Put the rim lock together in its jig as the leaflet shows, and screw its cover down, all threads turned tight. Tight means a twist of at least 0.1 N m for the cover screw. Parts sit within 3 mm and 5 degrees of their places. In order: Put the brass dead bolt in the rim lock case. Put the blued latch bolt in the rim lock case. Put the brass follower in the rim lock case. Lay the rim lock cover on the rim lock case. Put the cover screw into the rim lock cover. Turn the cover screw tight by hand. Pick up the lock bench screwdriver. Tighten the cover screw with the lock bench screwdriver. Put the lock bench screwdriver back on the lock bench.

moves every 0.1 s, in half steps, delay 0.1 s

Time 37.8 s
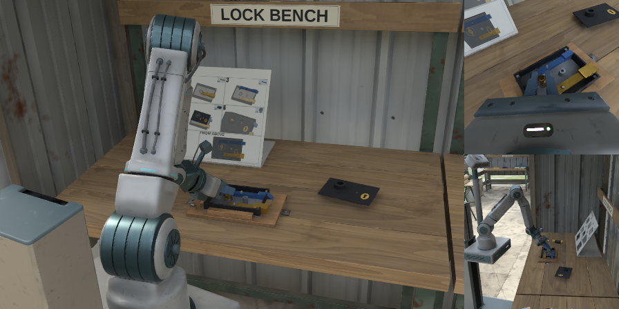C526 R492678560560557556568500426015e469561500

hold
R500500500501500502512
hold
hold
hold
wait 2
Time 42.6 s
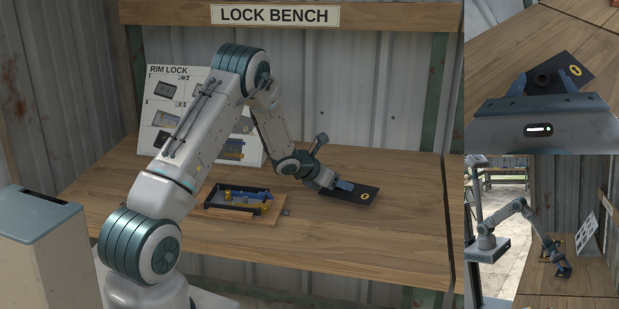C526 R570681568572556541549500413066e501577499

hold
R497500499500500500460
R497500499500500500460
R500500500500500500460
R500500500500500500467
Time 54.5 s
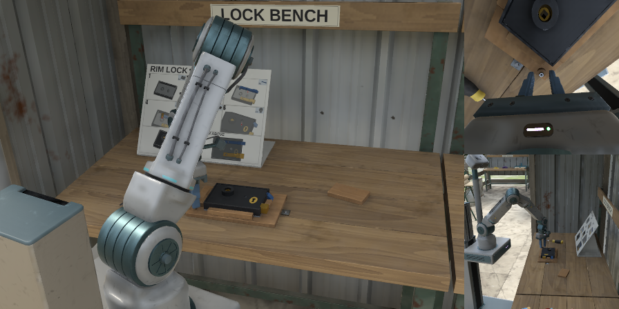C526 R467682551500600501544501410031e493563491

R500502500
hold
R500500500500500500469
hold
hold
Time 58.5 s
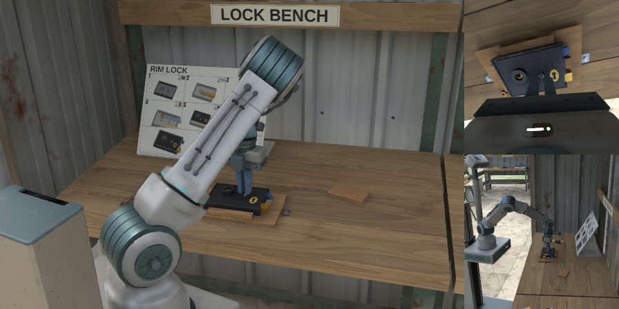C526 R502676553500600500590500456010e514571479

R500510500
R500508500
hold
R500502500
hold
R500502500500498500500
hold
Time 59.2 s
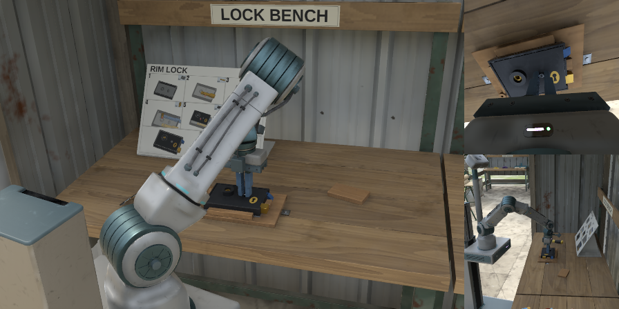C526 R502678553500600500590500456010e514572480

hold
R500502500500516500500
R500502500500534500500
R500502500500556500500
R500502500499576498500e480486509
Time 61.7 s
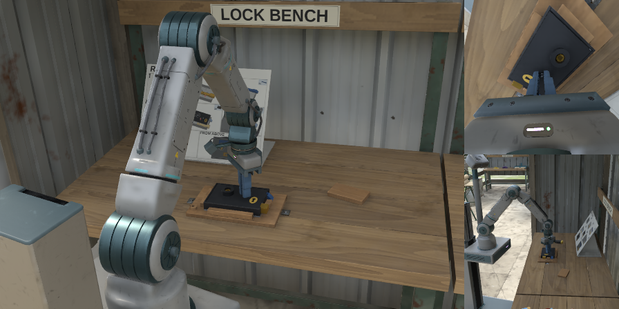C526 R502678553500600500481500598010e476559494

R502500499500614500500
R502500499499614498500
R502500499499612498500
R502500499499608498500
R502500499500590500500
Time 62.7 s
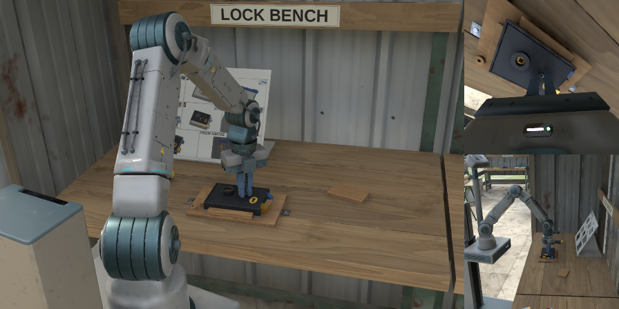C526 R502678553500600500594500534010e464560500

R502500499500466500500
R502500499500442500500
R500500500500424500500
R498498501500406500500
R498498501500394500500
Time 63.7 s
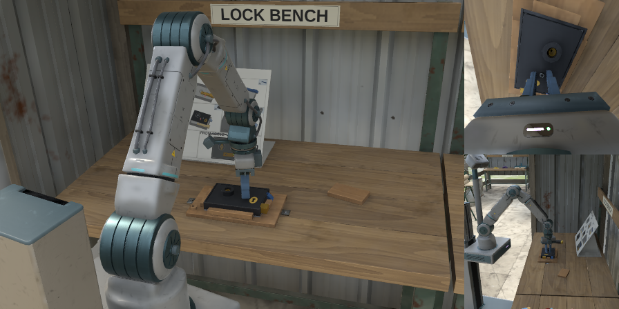C526 R502678553500600500478500598020e477559494

R500500500500388500500
R500500500498388501500
R500500500499386503500
R500500500501386502500e543506483
R500500500501388502500
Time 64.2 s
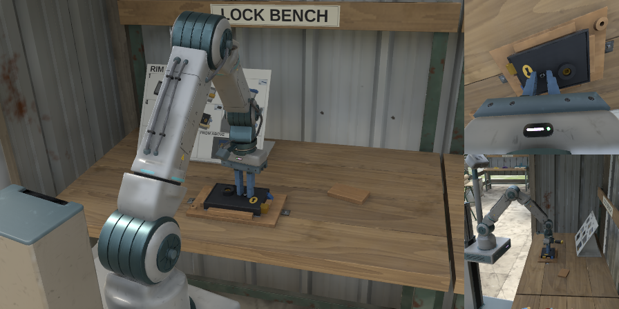C526 R502678553500600500406500534020e486559490

R499500498500388500500
R500500500500388500500
R500500500500388500500
R500500500500388500500
R500500500500388500500
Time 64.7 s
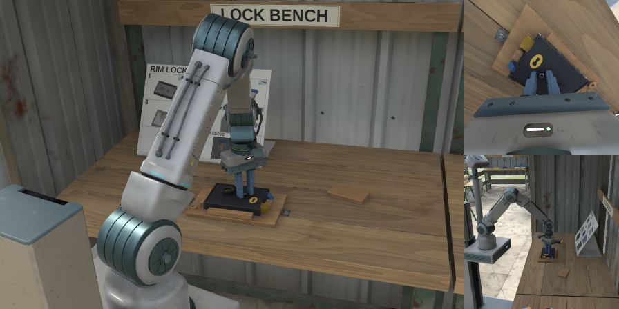C526 R502678553500600500415500447020e494561487

R498500501501388502500
R500500500499388503500
R500500500498388501500
R500500500500388500500
R500500500501390502500e541522484
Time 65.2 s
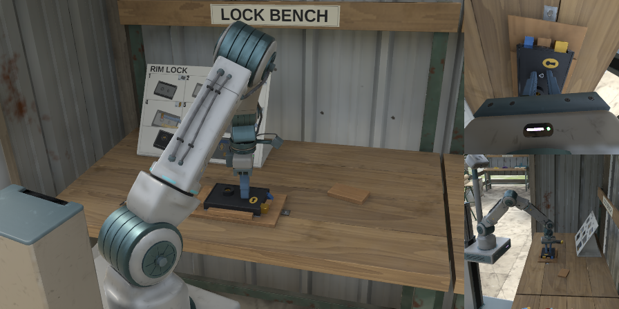C526 R502678553500600499509499400020e505566483

R499500498501410502500
R500500500500434500500
R497500499500464500500
R500500500
hold
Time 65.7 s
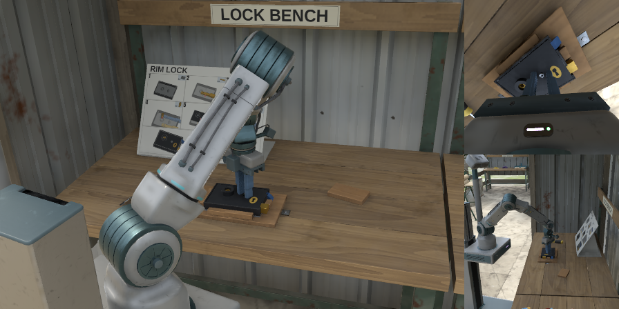C526 R502678553500600500564500423020e510569481

R500500500500500500500
hold
R500500500500502500480
R500500500500516500500
R500500500500532500500
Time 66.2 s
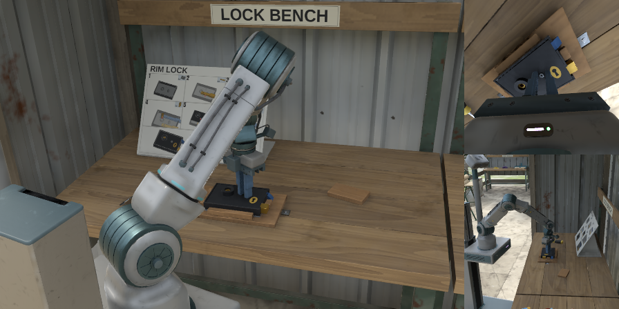C526 R502678553500600500563500423010e510569481

R500500500500556500500
R500500500500576500500
R500500500499594498500
R500500500499606498500
R500500500499610498500
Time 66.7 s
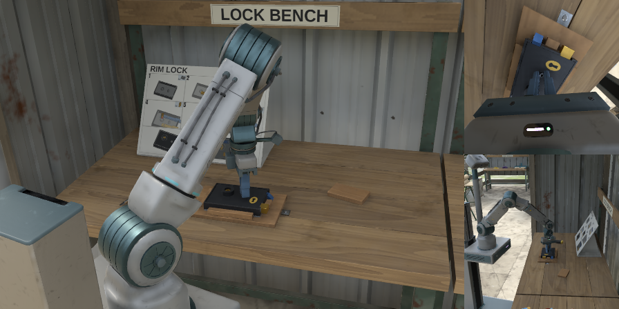C526 R502678553500600500506500400009e505566483

R502500499500612500500e467486511
R502500499500612500500
R502500499499612498500
R502500499499612498500
R502500499499614498500
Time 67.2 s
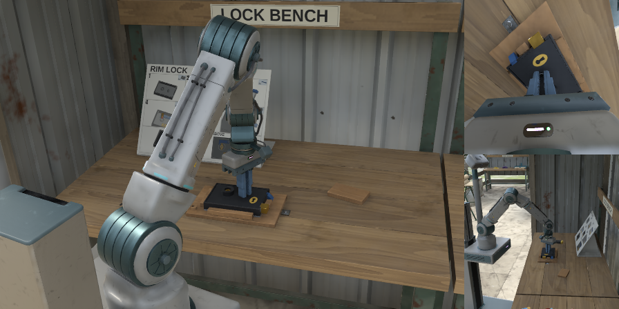C526 R502678553500600500419500441009e495562487

R502500499499614498500
R501500497499612498500
R501500497500612500500
R501500497500612500500
R501500497499612498500
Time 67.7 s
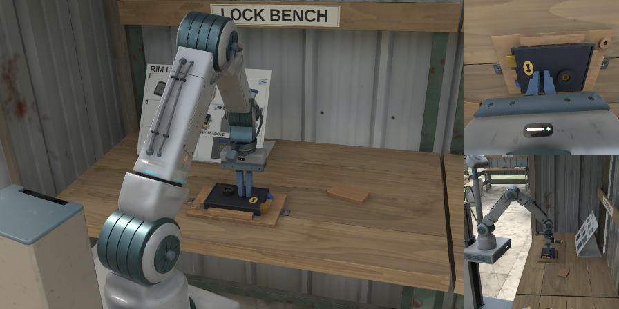C526 R502678553500600500411500546009e484559491

R501500497499612498500
R501500497499612498500
R501500497500612500500e473500513
R502500499500612500500
R502500499498614501500
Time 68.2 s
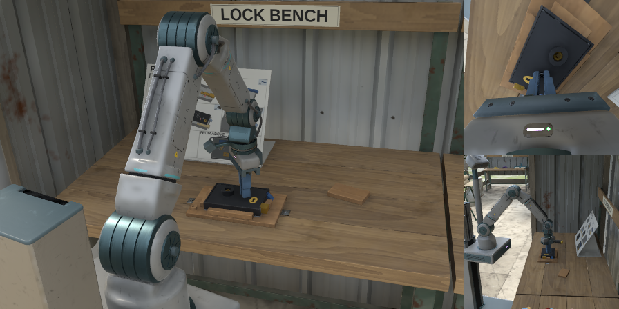C526 R502678553500600501481499598009e477559494

R502500499497614499500
R502500499499612498500
R502500499499612498500
R502500499499608498500
R502500499499590498500
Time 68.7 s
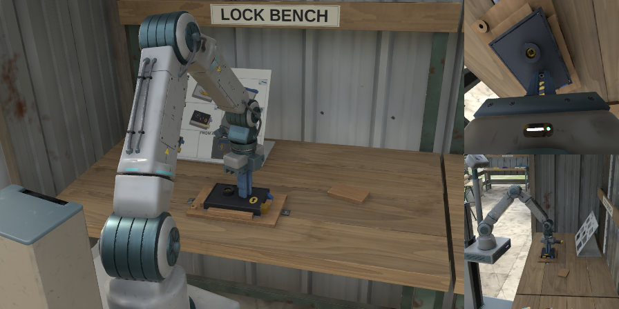C526 R502678553500600500579500561009e466560499

R502500499499566498500
R502500499499536498500
hold
hold
R502500499500484500510
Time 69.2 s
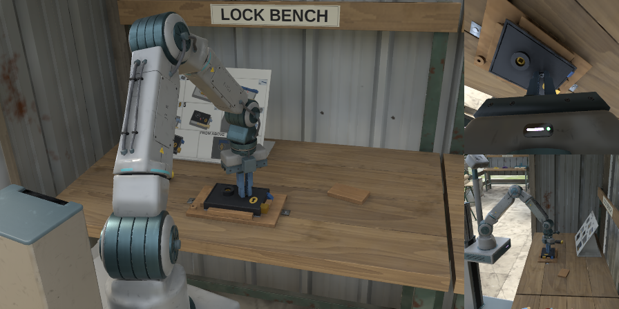C526 R502678553500600500594500534009e463561500

R502500499500466500500
R500500500500444500500
R498500501500424500500
R500500500500406500500
R502500499501394502500
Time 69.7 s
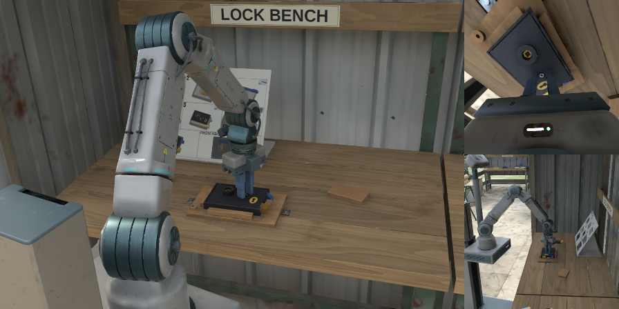C526 R502678553500600500563500577019e468560498

R500500500501388502500
R500500500500386500500
R497500499500388500500e539498483
R500500500500388500500
R502500499501388502500
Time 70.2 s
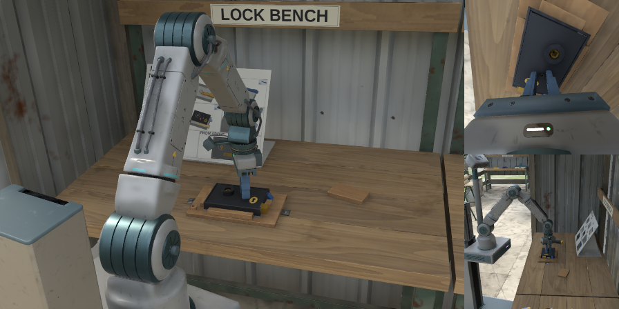C526 R502678553500600500478500598019e475559495

R500500500501388502500
R498500501498388501500
R500500500500388500500
R500500500500388500500
R499500498500388500500
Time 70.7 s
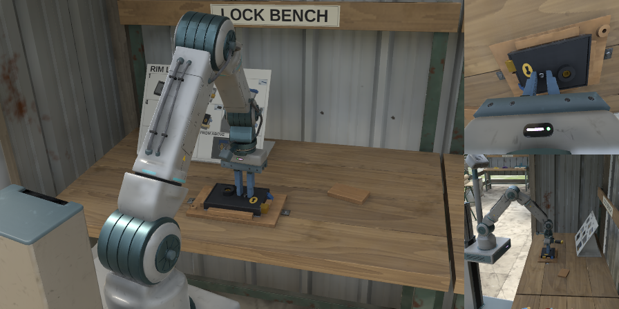C526 R502678553500600500403500525019e486559490

R500500500498388501500
R500500500498386501500
R500500500501388502500
R499500498501388502500
R500500500500388500500
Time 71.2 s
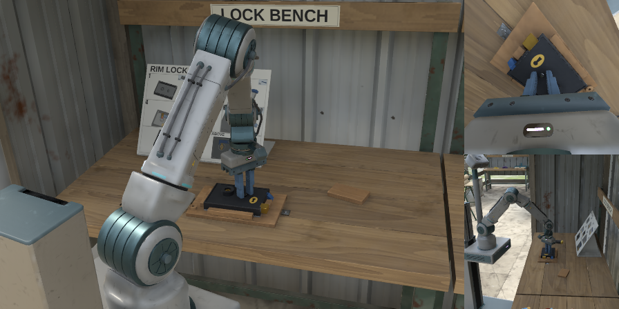C526 R502678553500600500421500439019e494561488

R500500500500388500500
R500500500501388502500e544520485
R500500500499386503500
R500500500500388500500
R500500500500392500500
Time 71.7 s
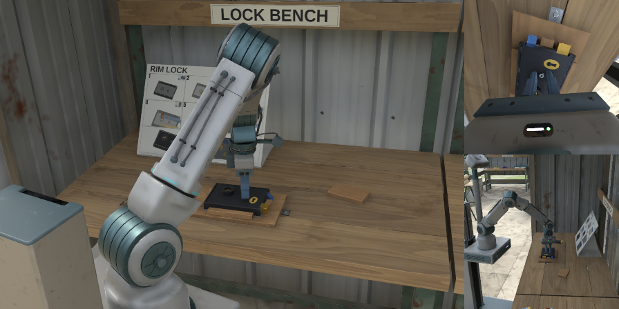C526 R502678553500600500519500402019e506566483

R499500498500410500500
R501500502501434502500
R498500501500464500500
R500498500500486500500
hold
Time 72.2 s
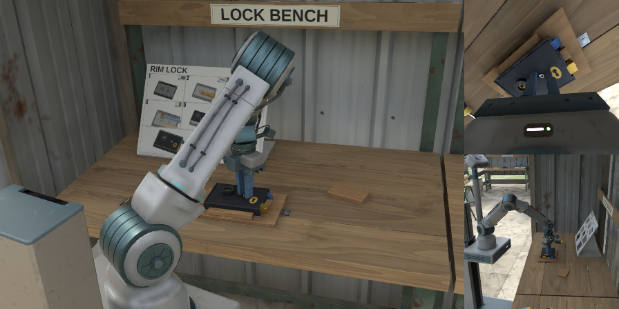C526 R502678553500600500564500424019e510569481

hold
R500500500500516500481
R500500500500534500500
R500500500500558500500
R500500500500576500500
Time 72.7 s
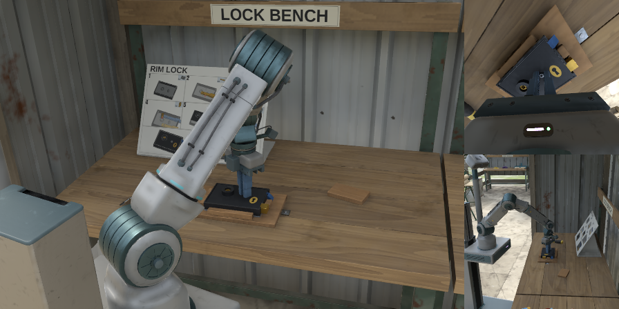C526 R502678553500600500552500415009e509568482

R500500500499594498500
R500500500499606498500
R500500500499612498500e467484511
R500500500500612500500
R500500500500612500500
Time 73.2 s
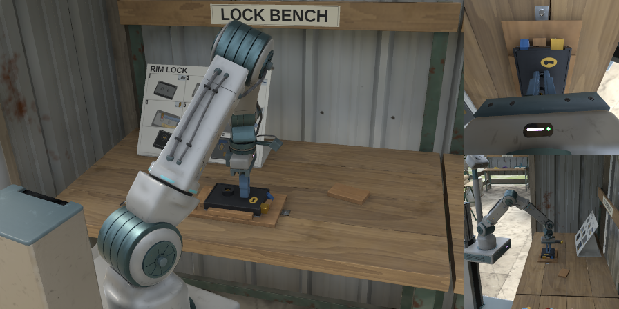C526 R502678553500600500466500406009e501564485

R500500500499612498500
R500500500499612498500
R500500500499612498500
R500500500501612497500
R500500500501612497500
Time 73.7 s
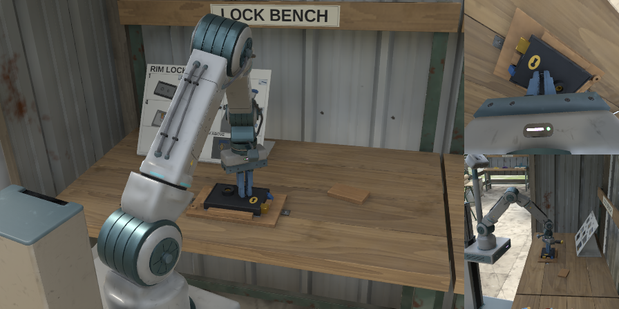C526 R502678553500600500401500488009e490560489

R500500500500612500500
R500500500500612500500
R500500500499612498500
R502500499499614498500
R502500499499614498500
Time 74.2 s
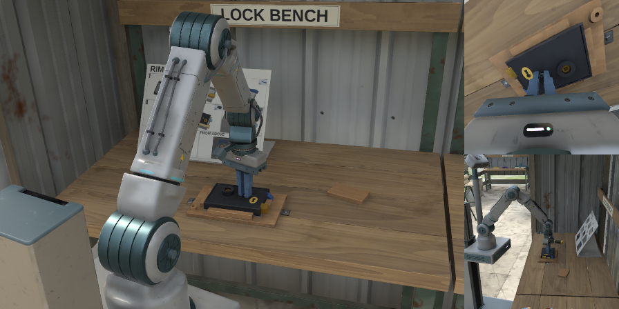C526 R502678553500600500429500570009e482559492

R502500499499612498500
R502500499499612498500
R502500499499612498500
R502500499499612498500
R502500499499612498500
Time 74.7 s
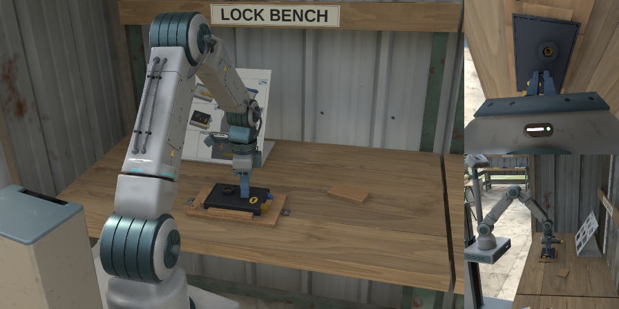C526 R502678553500600500522500598009e473559496

R502500499499612498500e471504514
R502500499499608498500
R502500499500590500500
R502500499500566500500
R502500499499536498500
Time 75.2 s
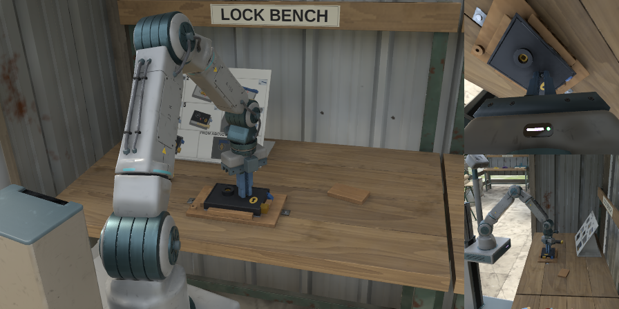C526 R502678553500600500592500540009e465560499

R502500499499514498500
hold
hold
R502500499500484500510
R502500499500466500500
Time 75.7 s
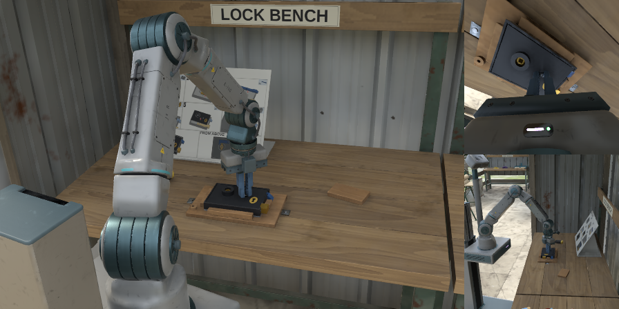C526 R502678553500600500593500537014e464560500

R502500499500444500500
R498500501500424500500
R498500501501406502500
R500500500501394502500
R500498500500388500500
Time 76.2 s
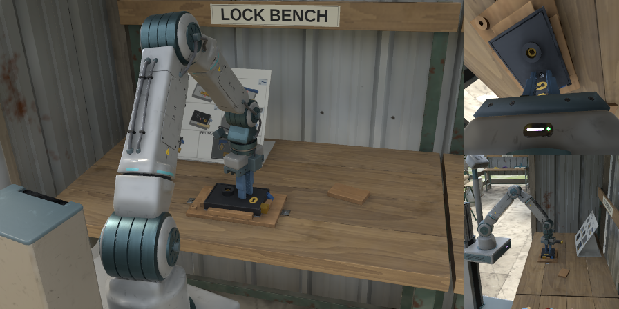C526 R502678553500600500556500583019e469560498

R499500498500388500500
R500500500501388502500
R500500500501388502500
R500498500500386500500
R498500501500388500500
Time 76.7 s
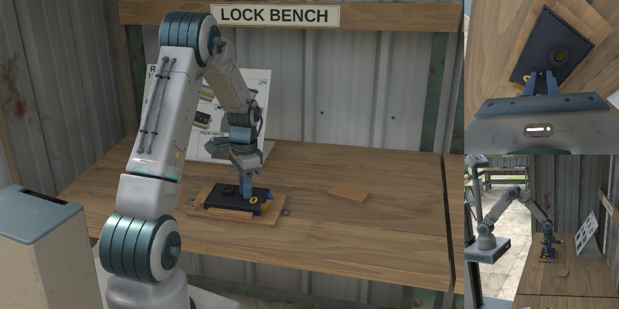C526 R502678553500600500459500591019e477559494

R500500500498388501500
R502500499498388501500
R500500500501388502500
R499500498501388502500e543508483
R499500498500388500500
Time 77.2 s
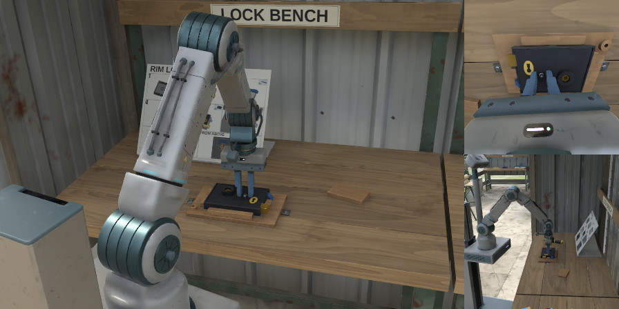C526 R502678553500600500400500505019e488560489

R500500500500388500500
R498500501500388500500
R500500500500386500500
R500500500499386503500
R500500500499388503500
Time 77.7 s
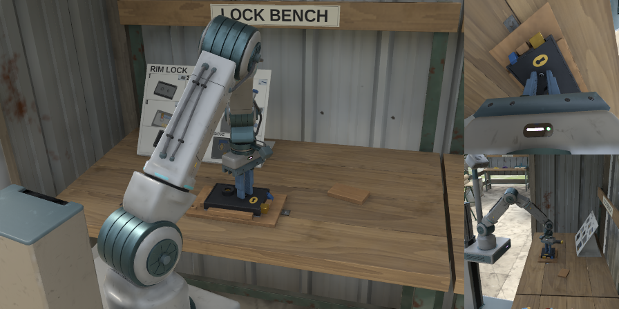C526 R502678553500600500443500418019e498563486

R500500500500388500500
R500500500500388500500
R500500500501388502500
R501500502501392502500
R499500498500410500500
